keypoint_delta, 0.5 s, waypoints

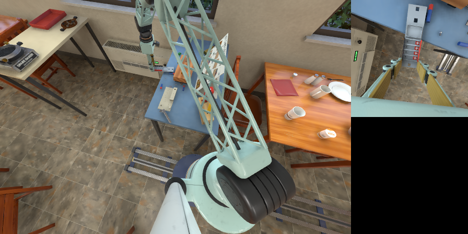R -204 752 858, 0 100 1, -6 1 -100, 57. Base. Camera 792, 0 90 43, 100 0 0

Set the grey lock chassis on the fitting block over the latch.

R530511497500501492501501509 B500500500
